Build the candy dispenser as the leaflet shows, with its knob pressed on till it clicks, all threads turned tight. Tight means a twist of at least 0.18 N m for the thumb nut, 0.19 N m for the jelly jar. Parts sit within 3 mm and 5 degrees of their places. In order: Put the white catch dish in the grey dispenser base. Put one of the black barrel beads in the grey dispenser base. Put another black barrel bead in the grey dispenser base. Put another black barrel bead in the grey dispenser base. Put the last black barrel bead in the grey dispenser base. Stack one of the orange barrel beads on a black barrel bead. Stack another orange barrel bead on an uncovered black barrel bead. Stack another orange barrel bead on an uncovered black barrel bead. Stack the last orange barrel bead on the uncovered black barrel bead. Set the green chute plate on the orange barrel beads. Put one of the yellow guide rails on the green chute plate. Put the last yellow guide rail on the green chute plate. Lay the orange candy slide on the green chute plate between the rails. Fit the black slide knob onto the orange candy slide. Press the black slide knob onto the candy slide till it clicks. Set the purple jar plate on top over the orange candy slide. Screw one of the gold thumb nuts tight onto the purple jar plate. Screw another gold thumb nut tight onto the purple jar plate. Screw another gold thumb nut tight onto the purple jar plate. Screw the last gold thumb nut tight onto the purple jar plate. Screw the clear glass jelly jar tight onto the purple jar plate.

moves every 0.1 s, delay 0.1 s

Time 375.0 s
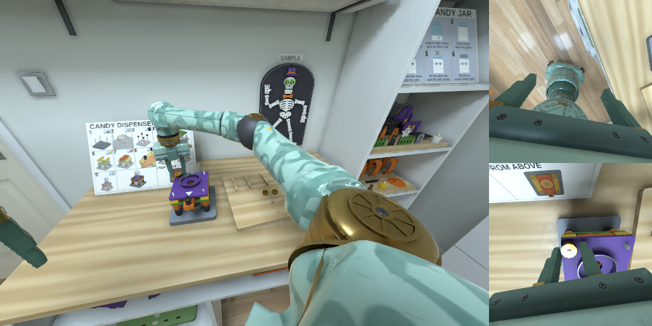C532 R439586378500600501594499535032e507537353 L429550265500600500552500585110e411496195 E440532

R531474499500489500500e531487508
R543489500499484500500
R548505500499482500500
R551513500499481500500
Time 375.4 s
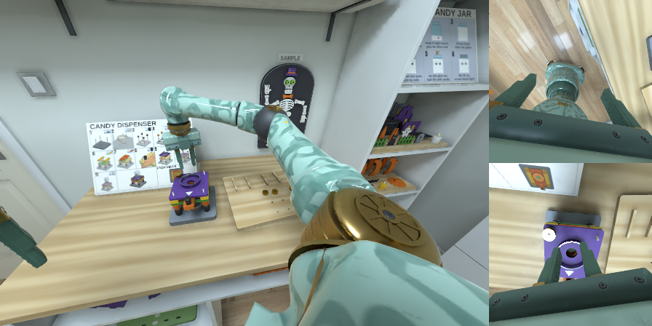C532 R457581377499600501583500556032e523535356 L429550265500600500552500585110e411496195 E440532

R551515500499481499500
R551514500500481499500
R552515500500481499500
R551514500499481500500
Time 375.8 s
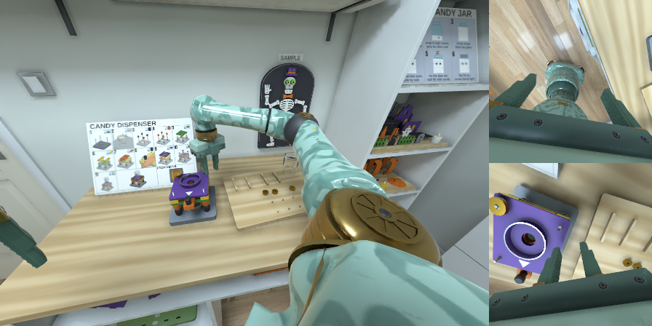C532 R475587377500600501568499574032e544540356 L429550265500600500552500585110e411496195 E440532

R551514500499481500500
R551514500499481500500
R551514499500482499500
R551514500500482499500
